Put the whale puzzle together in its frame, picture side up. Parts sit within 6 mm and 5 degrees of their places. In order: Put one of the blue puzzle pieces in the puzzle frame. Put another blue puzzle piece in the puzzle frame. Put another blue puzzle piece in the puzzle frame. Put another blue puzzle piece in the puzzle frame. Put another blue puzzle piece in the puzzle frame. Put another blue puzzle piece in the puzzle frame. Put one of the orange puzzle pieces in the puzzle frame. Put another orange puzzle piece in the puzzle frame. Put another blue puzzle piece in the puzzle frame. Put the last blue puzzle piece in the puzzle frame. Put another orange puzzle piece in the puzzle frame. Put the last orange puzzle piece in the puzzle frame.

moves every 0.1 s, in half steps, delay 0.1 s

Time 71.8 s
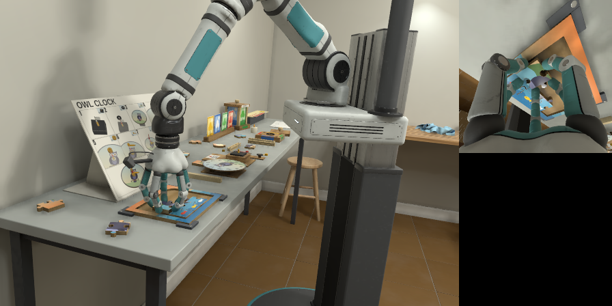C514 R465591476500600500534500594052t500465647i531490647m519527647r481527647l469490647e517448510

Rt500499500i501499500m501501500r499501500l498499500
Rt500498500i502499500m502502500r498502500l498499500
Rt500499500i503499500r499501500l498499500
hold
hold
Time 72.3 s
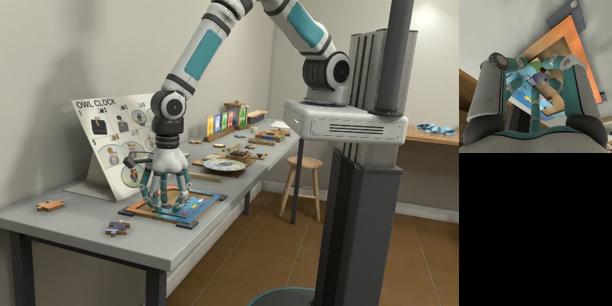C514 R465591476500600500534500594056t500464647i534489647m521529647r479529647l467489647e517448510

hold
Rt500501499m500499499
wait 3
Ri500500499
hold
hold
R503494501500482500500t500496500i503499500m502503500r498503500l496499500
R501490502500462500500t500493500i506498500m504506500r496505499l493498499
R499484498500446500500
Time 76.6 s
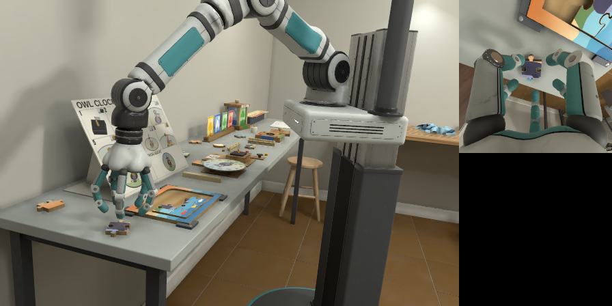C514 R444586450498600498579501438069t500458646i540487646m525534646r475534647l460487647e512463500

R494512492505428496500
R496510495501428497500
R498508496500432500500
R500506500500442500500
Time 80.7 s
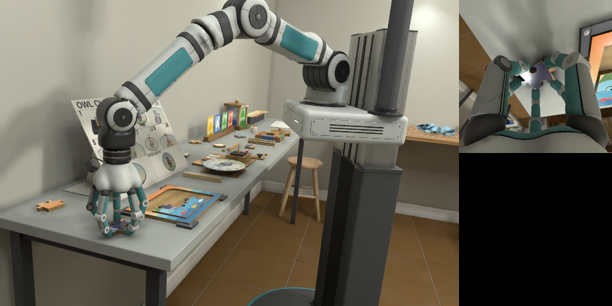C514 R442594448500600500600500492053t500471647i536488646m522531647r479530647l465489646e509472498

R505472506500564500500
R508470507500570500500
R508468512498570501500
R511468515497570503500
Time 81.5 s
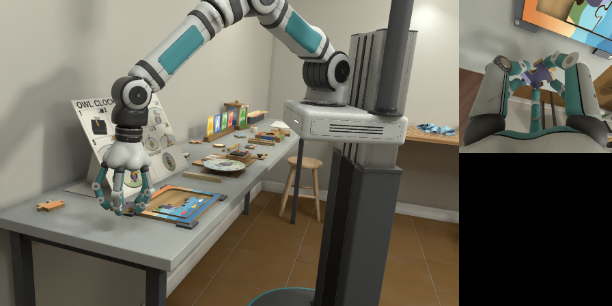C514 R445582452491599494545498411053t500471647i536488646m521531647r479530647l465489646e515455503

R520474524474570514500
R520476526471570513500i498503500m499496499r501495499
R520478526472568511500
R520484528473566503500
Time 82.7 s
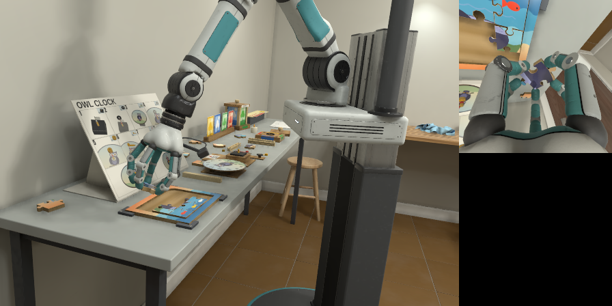C514 R457576468471594480415465461053t500471647i536488647m522531647r478530647l465489647e527436515

R519498527484566483500
R519500527484566483500
R519502527484566483500
R519502527484568485500
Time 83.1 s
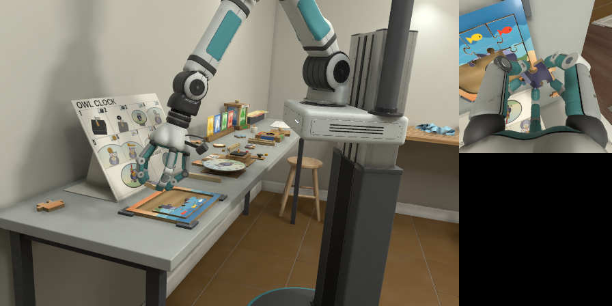C514 R460576474473595483404475512053t500471647i536488647m522531647r478530647l465489647e528434517

R520504526486568484500
R520508526487568482500
R519512527489568481500
R516514526495568478500
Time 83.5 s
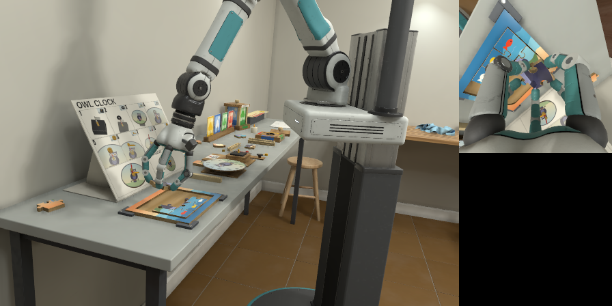C514 R464578479478597487420490560053t500471647i536488647m522531647r478530647l465489647e528434518

R515518524499568474500
R514520520501570473500
R513522518504570476500
R512522517504570480500
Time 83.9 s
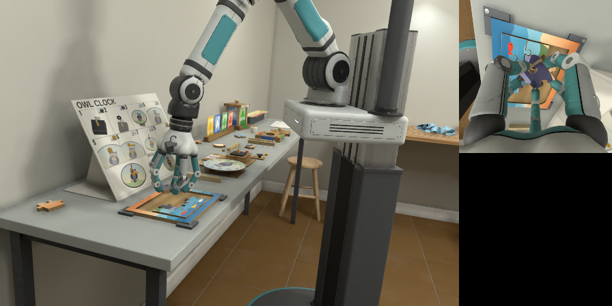C514 R468583484492600496460501592053t500471647i536488647m522531647r478530647l465489647e524437517

R508522514504570485500
R507518510502570490500
R506516508501568493500
R504510505501560497500
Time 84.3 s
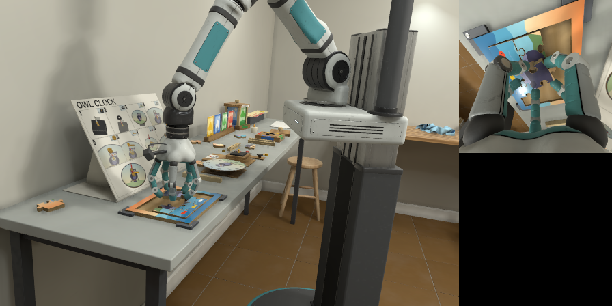C514 R469588486500600500511500599053t500471647i536488647m522531647r478530647l465489647e520441515

R503508503500546500500
R503506503500524500500
R502506504500508500500i497501499m500496499r502496498
R501504502
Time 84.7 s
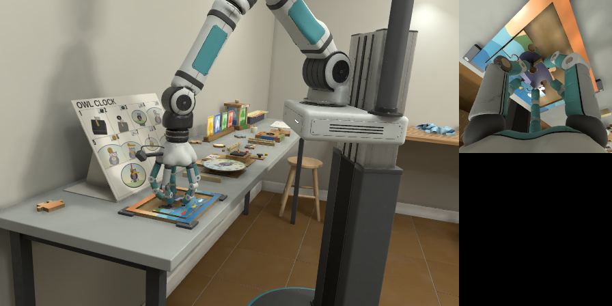C514 R469590486500600500533500594053t500471647i536488647m522531647r479530647l465489647e519443515

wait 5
Ri498503499
hold
hold
R502500504500502500500
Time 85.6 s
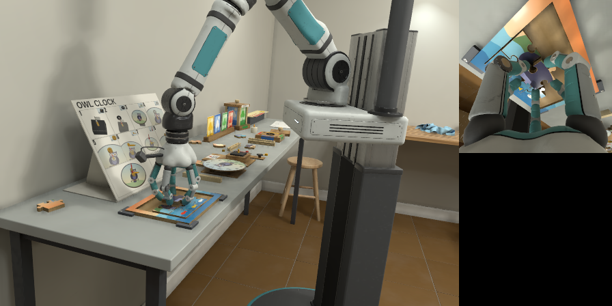C514 R469590486500600500532500595053t500471647i536488646m522530647r479530646l465489646e519443515

R502504504500504500500
R502504504
R501502502
R503502501
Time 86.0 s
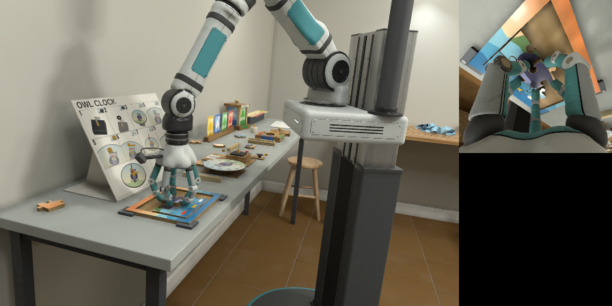C514 R469591486500600500534500594053t500471647i536488646m522530647r479530646l465489646e518443515

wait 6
Rt500499500i501500500m501501500r499501500l499500500
hold
R501498502
Rt500499500i501500500m501501500r499501500l499500500
hold
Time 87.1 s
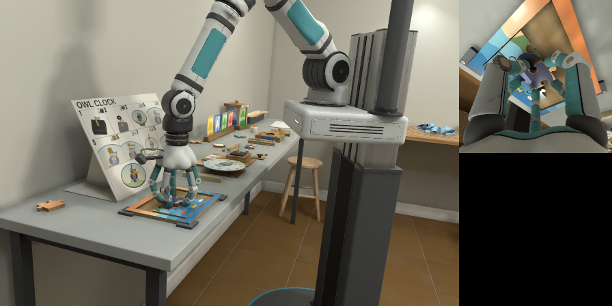C514 R469592486500600500534500594056t500470647i537487647m523532647r478531646l465489647e518444514

hold
Rt500499500i501500500m501501500r499501500l499499500
hold
Rm501501500
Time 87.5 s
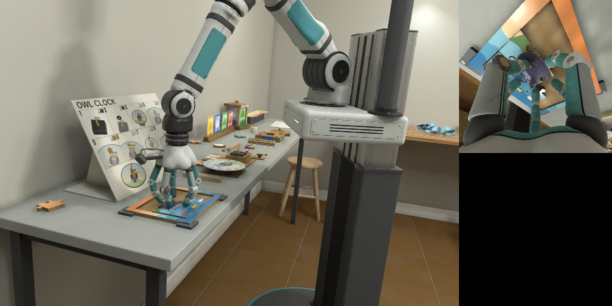C514 R469592486500600500534500594058t500469647i538487647m524533647r477532647l464488647e518444514

Rt500499500i501499500l499500500
Rr500501500l499500500
Rl499500500
R502494504t500495500i497502500m498497500r501498500l502501500
R502478505499496503500t500491500i500501500m500499500r499500500l498500500
R504456509498490505500t500491500i502500500m501501500r498502500l497499500
R510432522495484509500r498502500
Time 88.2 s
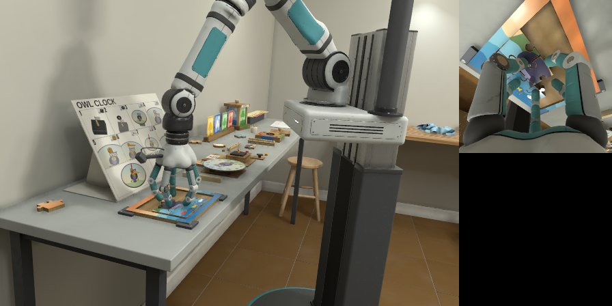C514 R469587487498600499531501595064t500460647i538487647m524533647r476533647l462488647e521440516

R514418540493480514500
R522420563493478519500
R527434580494478520500
R530458596497480519500
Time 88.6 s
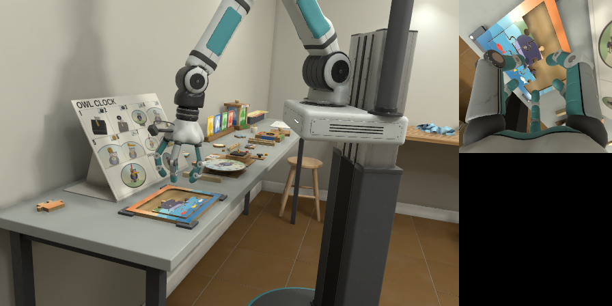C514 R473573497488599494517508598068t500458647i540487647m525534647r475534647l460487647e535426529

R532480604502480514500
R532494604508478507500
R532500604512478501500
R532502604513480494500
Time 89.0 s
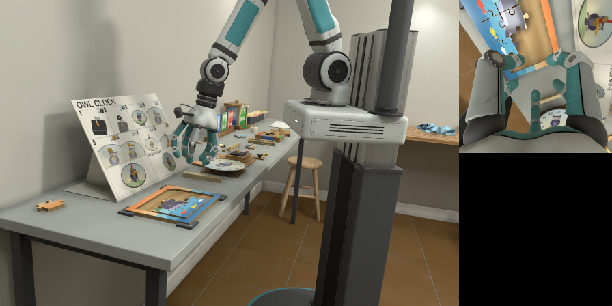C514 R479569518480598493500507600068t500458647i540487647m525534647r475534647l460487647e543420539

R533502606513480490500
R531502607510480489500
R531502607510480489500
R531502607508478490500
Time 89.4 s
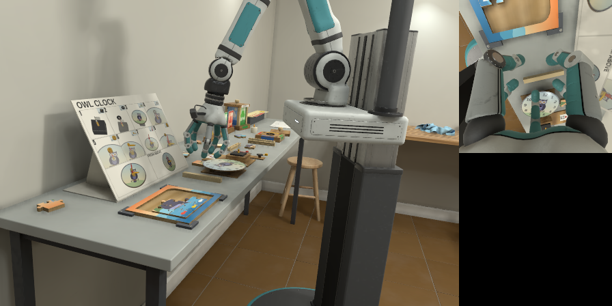C514 R487569544488599499483499599068t500458647i540487647m525534647r475534647l460487647e545419547

R531500607507478490500
R531500607506480493500
R531500607506480495500
R533500606505478498500
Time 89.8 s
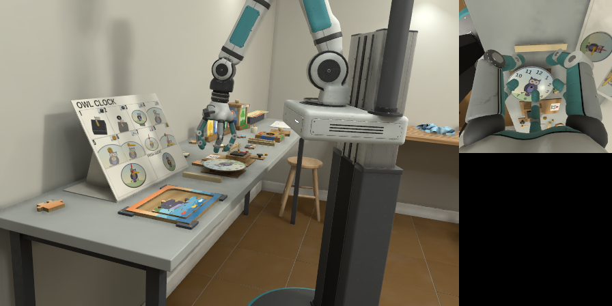C514 R492570564492600500470497595068t500458647i540487647m525534647r475534647l460487647e547419555

R533500606505478498500
R533500606506478499500
R531498607506478499500
R531498607509480500500
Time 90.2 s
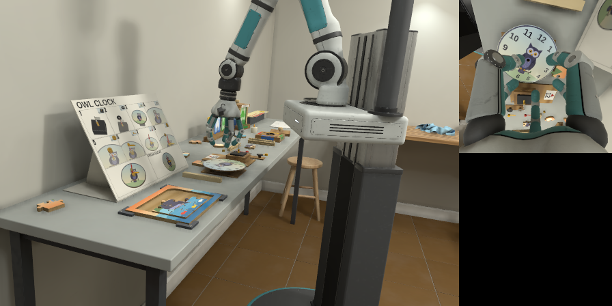C514 R500570589493600503452494588068t500458647i540487647m525534647r475534647l460487647e549419563

R531498607512480503500
R533496606515478504500
R533496606518478505500
R533496606518480505500
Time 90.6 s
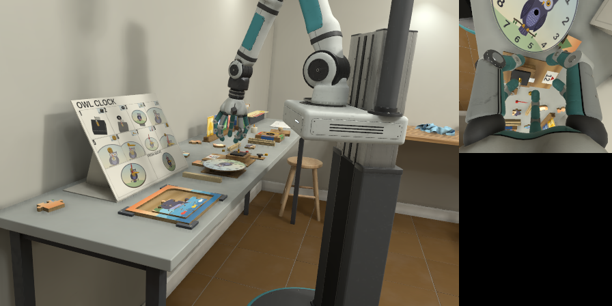C514 R507569612488599510439484578068t500458647i540487647m525534647r475534647l460487647e552420570

R533496606519480503500
R531496607518480501500
R530496605516480497500
R532498604515480495500
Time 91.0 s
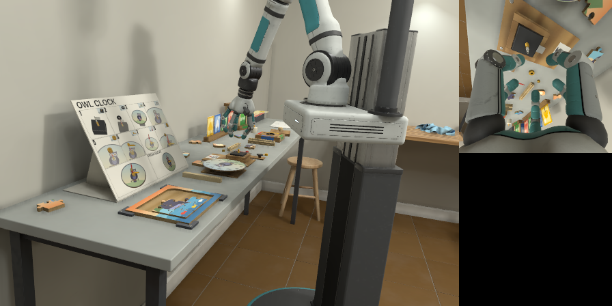C514 R513568632485597519430476567068t500458647i540487647m525534647r475534647l460487647e555422578

R530498605513480494500
R531498607509480491500
R533500606506480489500
R532500604501480487500
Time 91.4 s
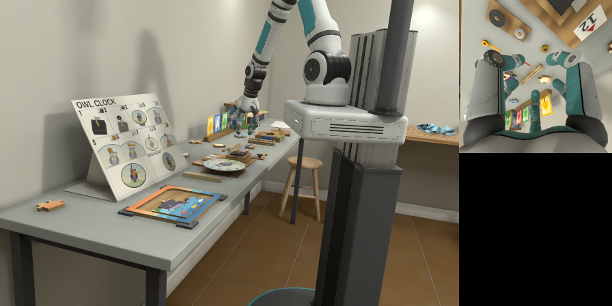C514 R519568655486596524419475554068t500458647i540487647m525534647r475534647l460487647e556426589

R530504605493480485500
R529516603486480484500
R529530597480480485500
R524546581479480488500
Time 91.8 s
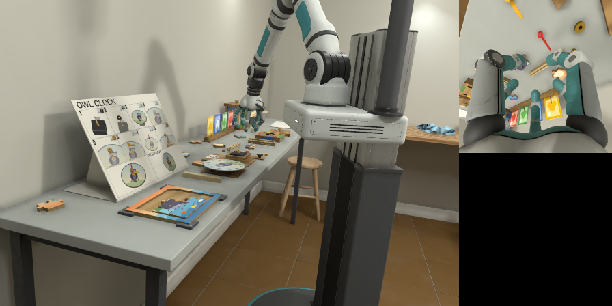C514 R526571677494599515410488542068t500458647i540487647m525534647r475534647l460487647e555437605

R517560562482480489500
R511562539488478492500
R506554524491478495500
R503542512497482497500
